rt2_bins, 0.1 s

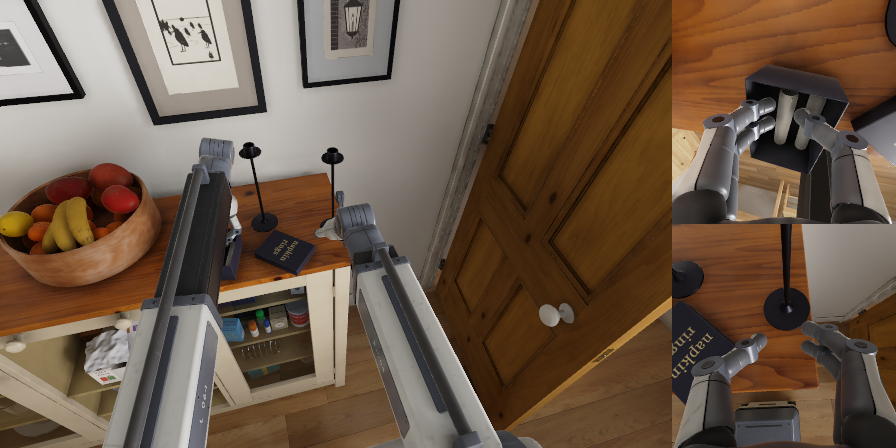R 642 -174 987, 64 -1 -77, -1 -100 1, 38, tips 0 -28 145, 12 27 147, -12 27 146. L 688 129 983, -11 23 -97, -12 -97 -22, 20, tips 0 20 145, 12 -17 147, -12 -17 146. Camera 40 -20 1648, 68 -17 -71, -24 -97 0

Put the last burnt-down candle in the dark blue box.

0 128 128 128 128 128 128 178 128 128 128 128 128 128 128 128 128 128 128 128 128 128 128 208 128 127 127 128 126 128 128 128 128
